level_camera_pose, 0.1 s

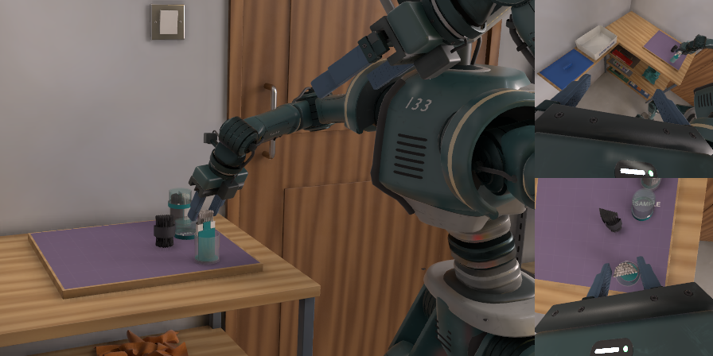R -121 486 1657, -35 86 37, 73 -1 69, 45. L 98 110 903, -66 59 46, 59 2 81, 110. Base. Camera 608, 1 24 97, 100 -3 0
R470622664465586537573499569045 L524528476434559546559502581110 B500500500

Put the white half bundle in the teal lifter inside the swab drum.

R470623664465586537573500569042
